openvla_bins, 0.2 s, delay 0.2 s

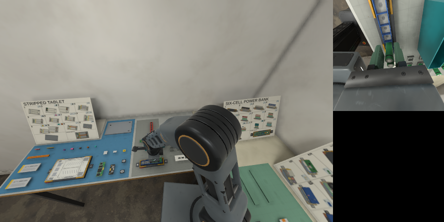R -66 271 642, 0 72 69, -12 -68 72, 27. Base. Camera 1530, 0 -72 -69

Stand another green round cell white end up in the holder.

136 113 121 128 128 128 82 128 128 128
